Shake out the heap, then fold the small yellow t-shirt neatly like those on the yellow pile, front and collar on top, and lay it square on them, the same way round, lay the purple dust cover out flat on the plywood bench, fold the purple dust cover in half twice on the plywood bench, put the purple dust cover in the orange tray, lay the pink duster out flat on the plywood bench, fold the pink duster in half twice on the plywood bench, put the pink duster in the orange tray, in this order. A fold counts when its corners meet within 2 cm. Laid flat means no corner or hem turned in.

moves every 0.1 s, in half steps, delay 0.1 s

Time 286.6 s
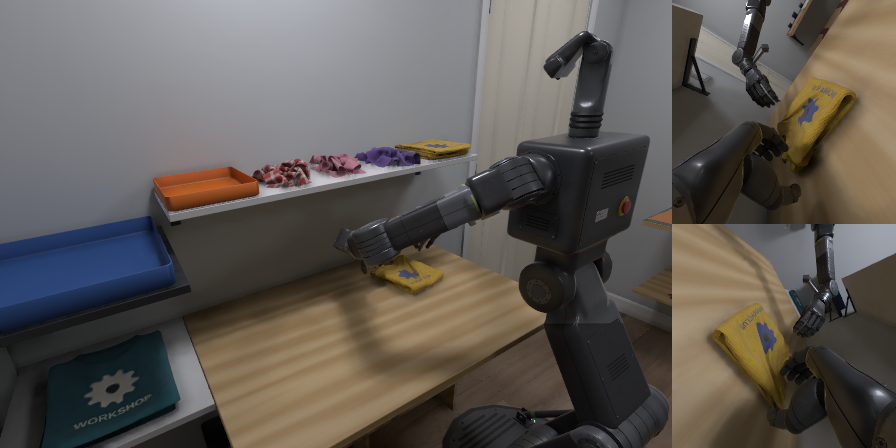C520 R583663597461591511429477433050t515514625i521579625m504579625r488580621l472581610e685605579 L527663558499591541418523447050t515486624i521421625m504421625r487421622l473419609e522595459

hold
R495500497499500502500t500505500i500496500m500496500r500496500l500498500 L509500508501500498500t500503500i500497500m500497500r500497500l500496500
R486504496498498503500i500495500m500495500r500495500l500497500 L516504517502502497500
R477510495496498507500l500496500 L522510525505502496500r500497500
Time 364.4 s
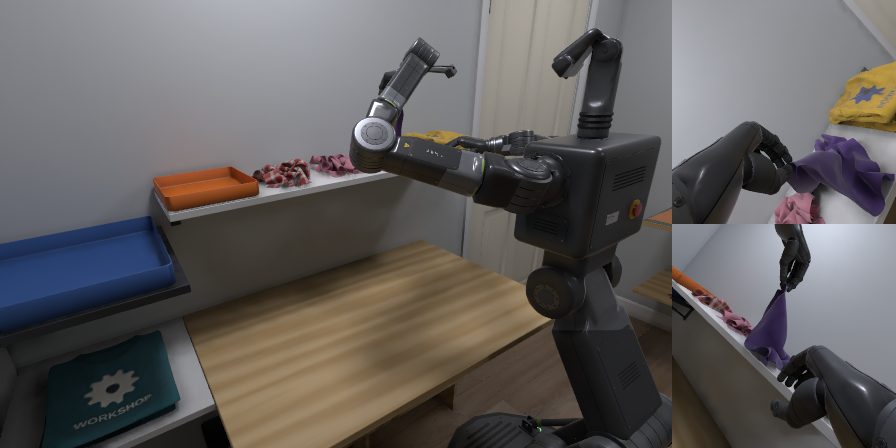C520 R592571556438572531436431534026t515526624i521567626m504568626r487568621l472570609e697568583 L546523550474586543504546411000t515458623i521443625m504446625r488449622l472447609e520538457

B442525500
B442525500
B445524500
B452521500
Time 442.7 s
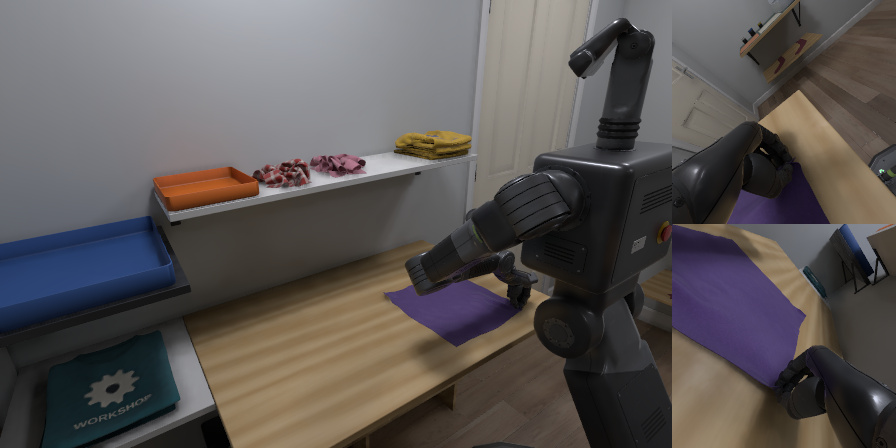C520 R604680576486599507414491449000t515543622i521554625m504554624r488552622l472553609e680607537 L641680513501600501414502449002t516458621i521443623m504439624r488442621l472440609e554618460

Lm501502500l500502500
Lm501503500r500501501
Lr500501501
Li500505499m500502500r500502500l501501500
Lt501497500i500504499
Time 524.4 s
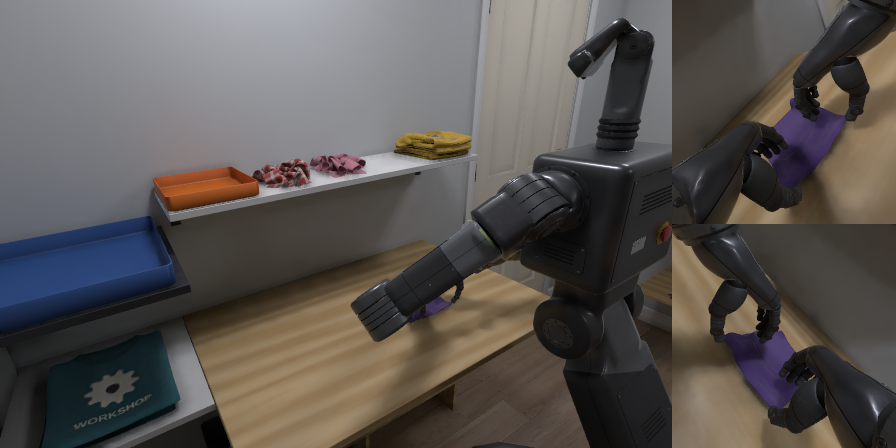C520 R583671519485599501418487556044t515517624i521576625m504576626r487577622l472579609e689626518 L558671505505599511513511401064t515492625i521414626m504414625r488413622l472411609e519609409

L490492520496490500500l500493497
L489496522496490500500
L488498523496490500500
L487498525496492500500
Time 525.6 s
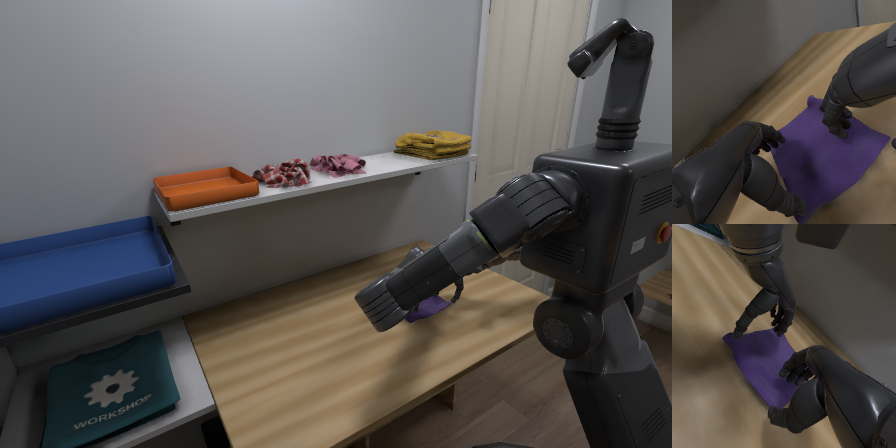C520 R583672519485599501418487556044t515517624i521576625m504576626r487577622l472579609e689626518 L552672515505600504529502404086t515504625i521402626m504402625r488402622l473404607e521612420

L501502498
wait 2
L501504498
L501514498
L503520499
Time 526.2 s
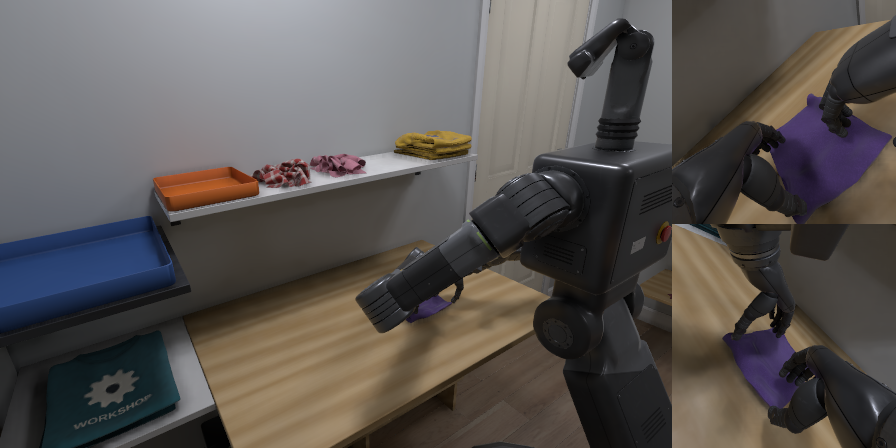C520 R583672519485599501418487556044t515517624i521576625m504576626r487577622l472579609e689626518 L552673515505600504529502404086t515504625i521402626m504402625r488402622l473404607e522612419

L502522501
L502522501
L501520498
L501514498
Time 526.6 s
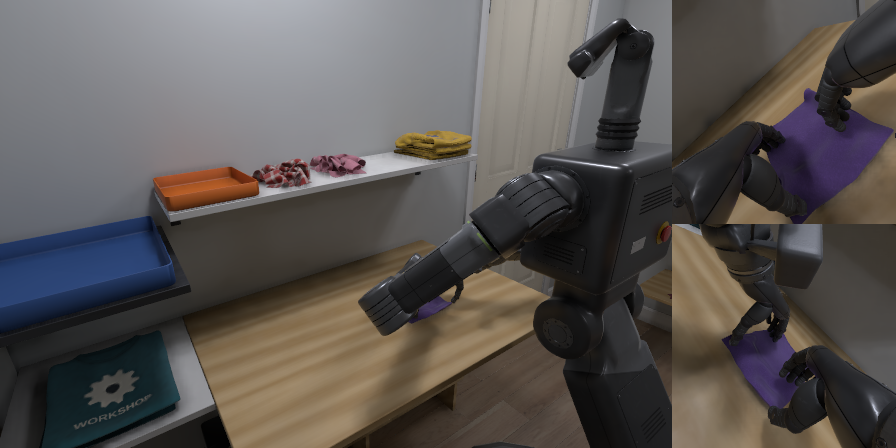C520 R583672519485599501418487556044t515517624i521576625m504576626r487577622l472579609e689626518 L552678515505600504529502404086t515504625i521402626m504402625r488402622l473404607e523614419

L501508498
hold
hold
L501504498
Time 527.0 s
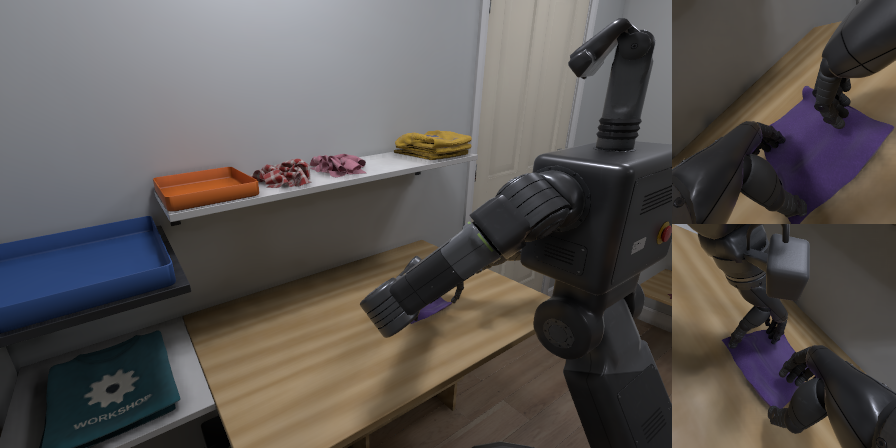C520 R583671519485599501418487556044t515517624i521576625m504576626r487577622l472579609e689626518 L552679515505600505529503404087t515504625i521402626m504402625r488402622l473404607e524615419

hold
L500504500t501502500i500498500m499498501r500498500l499496498
hold
L501504503t501504500i500497500m499495501r500497500l499495498
L500504504t501504499
L498504503t500506498i500497499m500492500r500496500l500495497
L498504503m500492500
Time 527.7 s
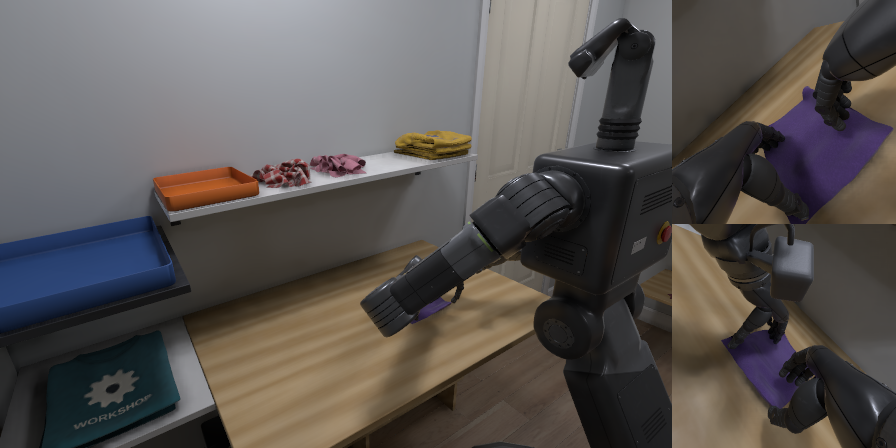C520 R583671518485599501418487556044t515517624i521576625m504576626r487577622l472579609e689626518 L552679516505600505529503404094t516508624i521399625m504401626r487399622l472401605e524615420

L498504503t500502500m500493500
Lt500499500
Lt500498501
Lm500499500
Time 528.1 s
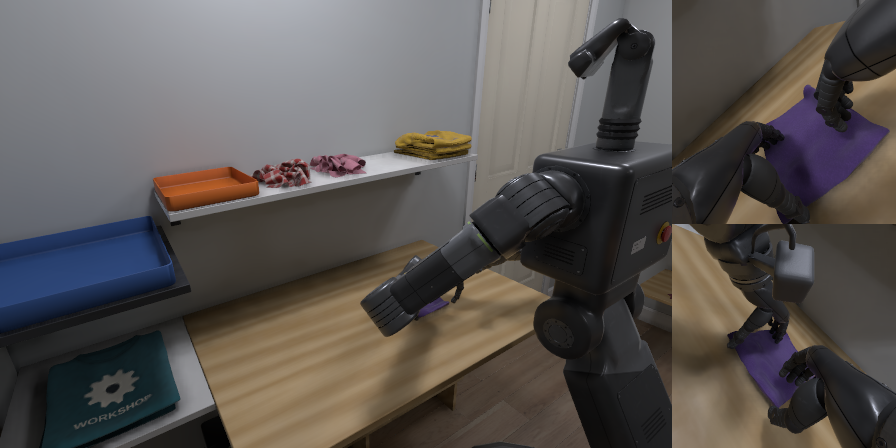C520 R583671519485599501418487556044t515517624i521576625m504576626r487577622l472579609e689626518 L552679516505600505529503404096t515511623i522397625m504394625r487396622l473401605e524615420

hold
L500504500m500501500
hold
Lm500501500
Lm500502500
L500498500500500500500t500498500i499501501m500501500l499499500
L501494498t500494501i499507501m500506501r500504500l499502501
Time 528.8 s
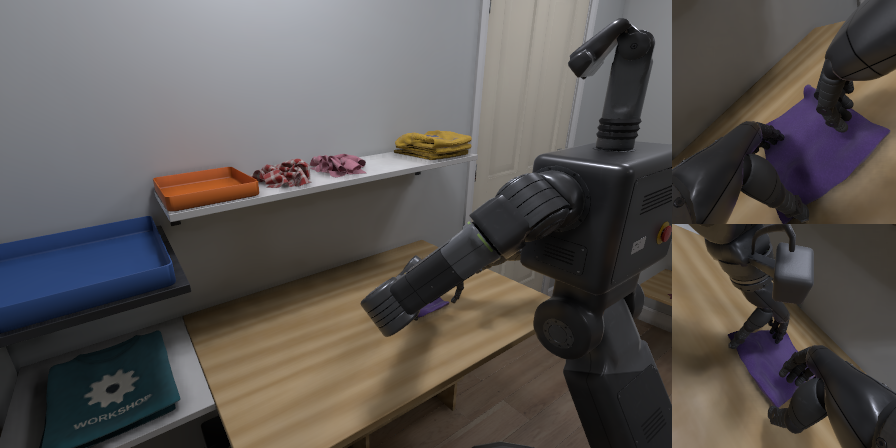C520 R583671519485599501418487556044t515517624i521576625m504576626r487577622l472579609e689626518 L552679517505600505529503404096t515509624i522397625m504394625r487396622l473401605e524615420

L502488497498500499500
L500480496497502498500t500496500i500505500m500506500r500504500
L499470497m500504500r500504500
L501470498500504500500m500499500r500505500l500501501
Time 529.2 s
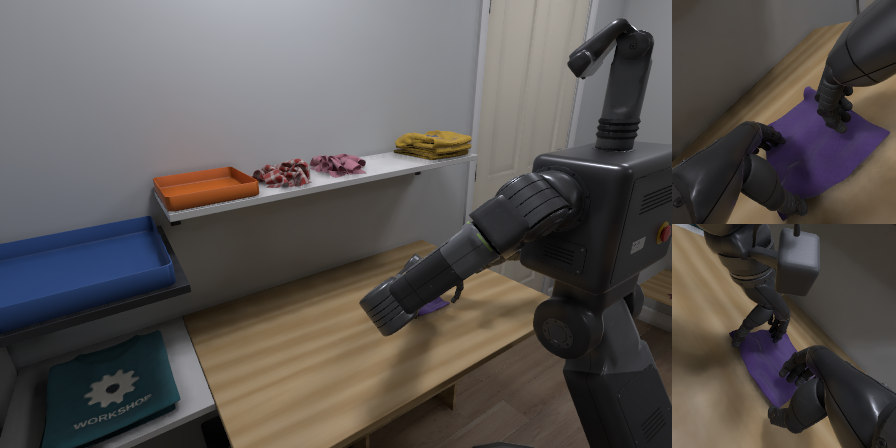C520 R583672519485599501418487556044t515517624i521576625m504576626r487577622l472579609e689626518 L552677516506600505529503404087t515504625i521404626m504400626r487400622l472403606e523614420

L502474501500504500500t500492501i500505500m500502500r500507500l500503502
L494480506500506500500t499500500i501500500r500500499l500499500
L486484515500508500500t500501500i500499500r500498500
L483492516500508500500
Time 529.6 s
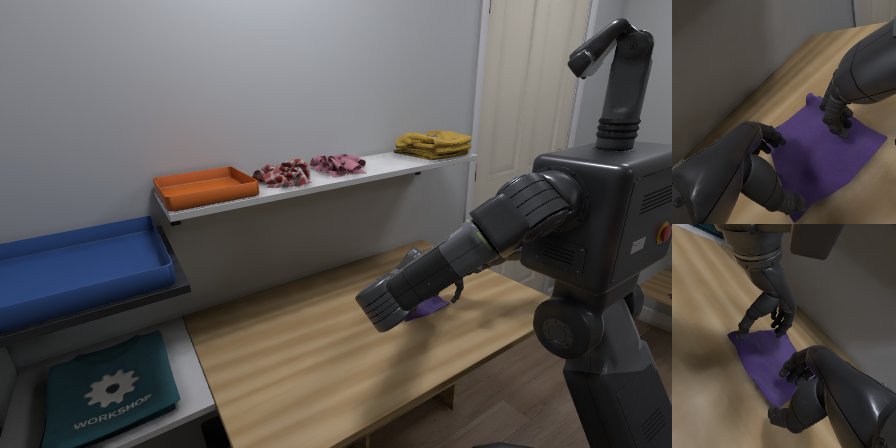C520 R583671519485599501418487556044t515517624i521576625m504576626r487577622l472579609e689626518 L552672517506600504526503403080t515499625i521406626m504402625r488406622l472405607e521612420

L491498511500508500500
L495506504
L500510500
L503510499
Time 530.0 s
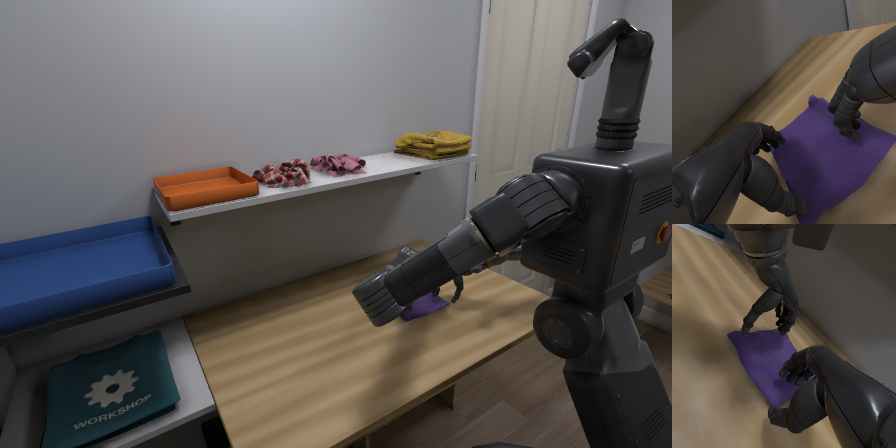C520 R583672519485599501418487556044t515517624i521576625m504576626r487577622l472579609e689626518 L549672519506600504521502402084t515502625i521404625m504403625r487403622l472404606e520610422

hold
hold
hold
L501500498
L501508498
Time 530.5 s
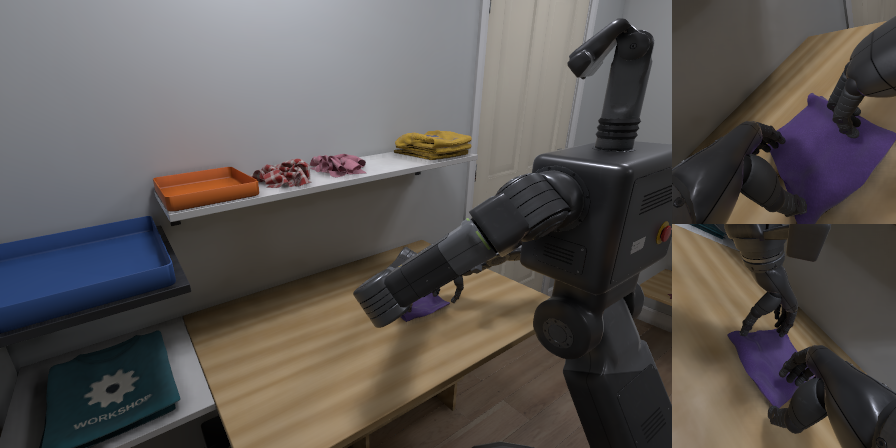C520 R583672519485599501418487556044t515517624i521576625m504576626r487577622l472579609e689626518 L549674519506600504521502402084t515502625i521404625m504403625r487403622l472404606e521611422

L501516498
L503522499
L502522501
L502518501
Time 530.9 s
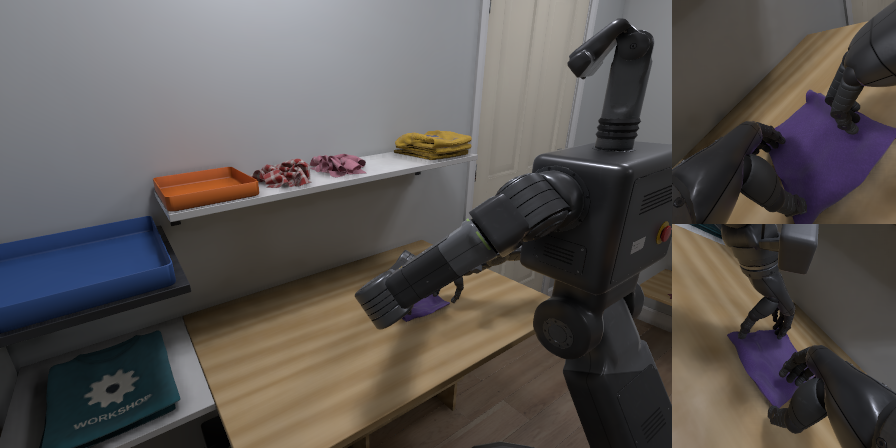C520 R583672519485599501418487556044t515517624i521576625m504576626r487577622l472579609e689626518 L549677519506600504521502402084t515502625i521404625m504403625r487403622l472404606e522612422

L503514499
L501510498
hold
L502506497
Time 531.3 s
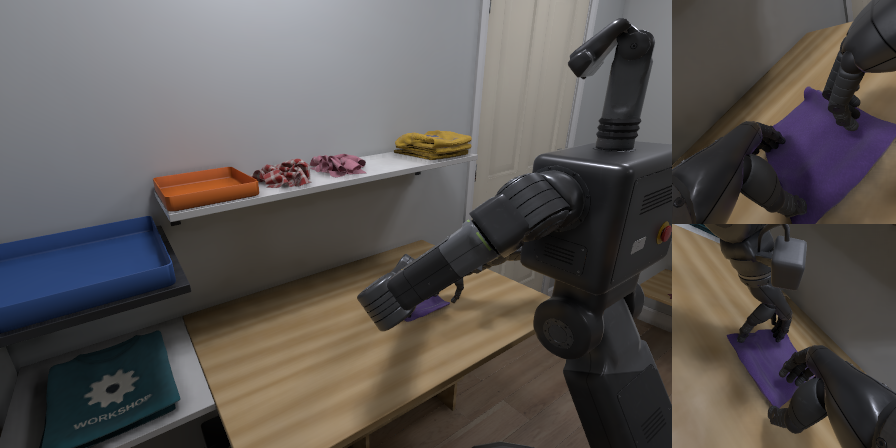C520 R583671519485599501418487556044t515517624i521576625m504576626r487577622l472579609e689626518 L549679519506600504521503402084t515503624i521404625m504404625r487403622l472404606e523613422

hold
L501504498
Lt500502500i500498500m500497501r500498500l500498499
hold
L500504500t500504500i500497500m500495501r500497500l500496498
L501506503t500505499i500498500m500494500
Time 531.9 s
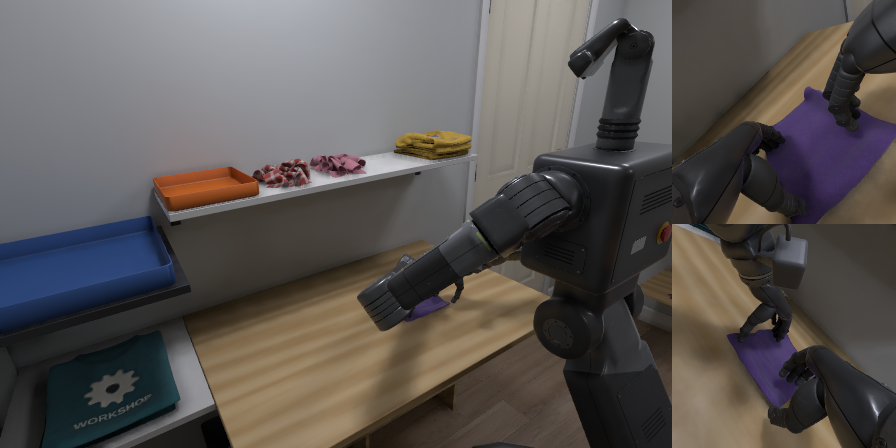C520 R583671519485599501418487556044t515517624i521576625m504576626r487577622l472579609e689626518 L549679519506600504521503402086t515503625i521402625m504403625r487402622l473403606e523613422

L500504504t500506499i500497500m500493500r500497500l499496498
Lt501507498m500492499r500497500l499497498
L499504502m500492499
L499504502t501504499m500492499
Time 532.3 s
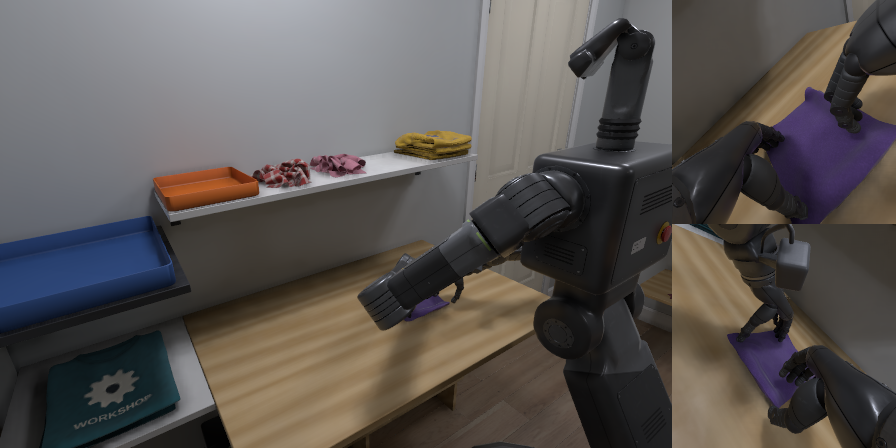C520 R583671519485599501418487556044t515517624i521576625m504576626r487577622l472579609e689626518 L549679520506600504521503402094t515508624i521398625m504400626r487398622l472401605e523613423

L499504502498500499500
hold
Lt500501499
Lt500500499
